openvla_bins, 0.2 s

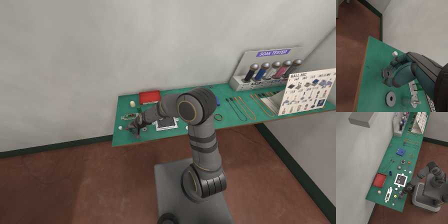R -213 127 718, 0 63 77, -91 -31 26, 26, tips 13 19 105, 20 58 105, 6 58 105. Base. Camera 1462, 0 -63 -78

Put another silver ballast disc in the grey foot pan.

140 99 134 128 151 157 36 128 128 128 128 128 128 128 128 128 128 128 128
